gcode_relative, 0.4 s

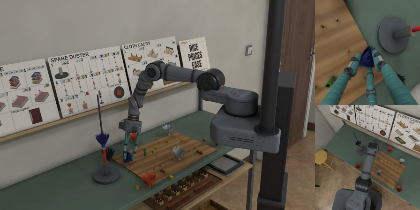R 646 7 56, 3 36 -93, 16 92 37, 37. Base. Camera -136 1270 888, 40 -85 -35, -91 -41 -4

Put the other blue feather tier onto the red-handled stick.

G91 G1 X-0.5 Y-2.0 Z-0.4 A-1.0 B0.2 C1.0 S33.9
